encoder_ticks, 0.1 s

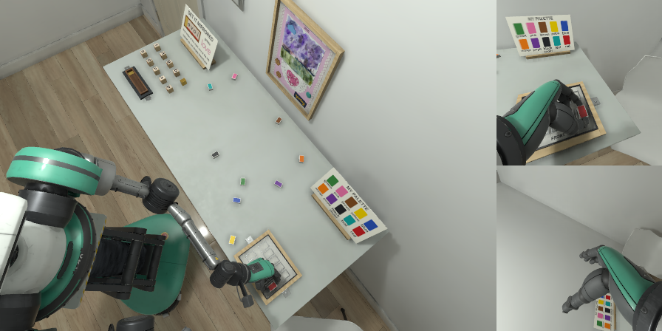R joints 60 -10 -6 127 -1 -89 101, 516 -99 558, 67 72 17, 74 -65 -13, 96, tips 15 -12 123, 21 106 124, 4 106 125, -13 107 122, -28 104 102. L joints 46 5 -45 77 -6 -70 102, 653 -10 30, 40 -43 -81, -73 -69 0, 15, tips 15 -26 124, 15 -66 126, 7 -45 64, -10 -42 57, -22 -41 52. Torso joints 269. Base. Camera 538 46 1004, -2 35 -94, 99 12 3
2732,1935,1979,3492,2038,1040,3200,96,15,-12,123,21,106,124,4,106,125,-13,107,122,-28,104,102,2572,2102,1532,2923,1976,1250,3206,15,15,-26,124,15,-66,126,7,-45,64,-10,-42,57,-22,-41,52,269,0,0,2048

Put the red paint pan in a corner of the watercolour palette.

2732,1935,1979,3492,2038,1040,3200,96,15,-12,123,21,106,124,4,106,125,-13,107,122,-28,104,102,2567,2101,1531,2921,1968,1252,3214,0,16,-34,123,16,-58,124,7,-45,64,-10,-42,57,-21,-41,53,269,0,0,2048
